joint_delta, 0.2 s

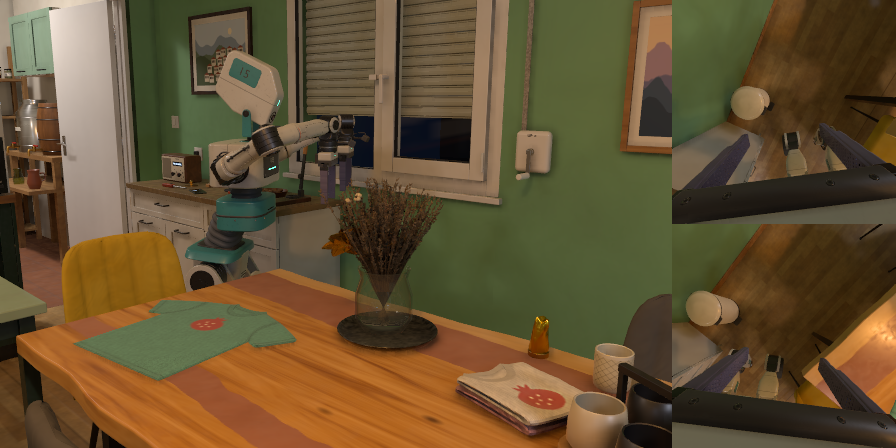R joints 119 42 -96 107 -65 96 -115, 406 -173 1002, 0 0 -100, 0 -100 0, 128. L joints 117 38 -94 104 -67 97 -113, 414 152 1001, 0 0 -100, 0 -100 0, 128. Torso joints 277. Base. Camera 825 -2284 1342, -18 96 -20, 98 18 0

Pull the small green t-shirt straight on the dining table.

R500500500501500500501500 L500500500501500500501500 B552500500
